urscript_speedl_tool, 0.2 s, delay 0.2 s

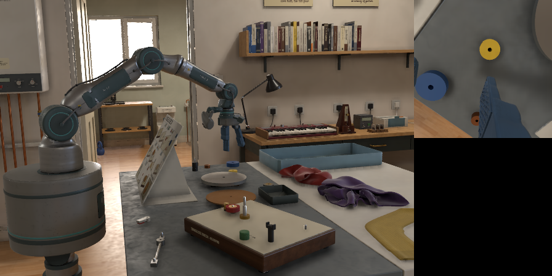R 79 355 1851, -1 100 -2, -79 -2 -62, 74. Base. Camera 460, 0 16 99, 100 3 0

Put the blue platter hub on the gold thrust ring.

speedl(in_tool([-0.103, -0.075, 0.089, 0.03, 0.00, -0.05]), a=5)
rq_move(47)
set_base([0.000, 0.000, 0.00])
